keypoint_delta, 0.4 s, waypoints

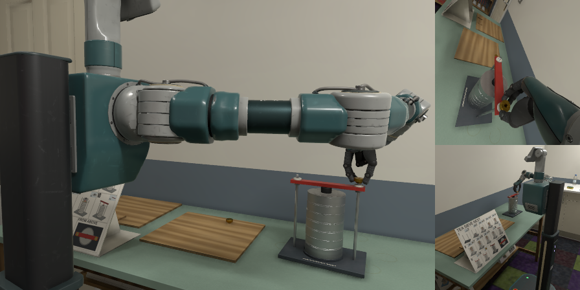R 396 164 825, 0 100 2, -56 -1 83, 18, tips 15 28 125, 24 61 125, 6 61 125, -10 43 56, -22 41 51. Base. Camera 416, 0 10 100, 100 -2 0

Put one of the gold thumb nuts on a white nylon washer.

R501500500473499508525499490t501515496i498491497m501494497r500500500l500500500 B500500500
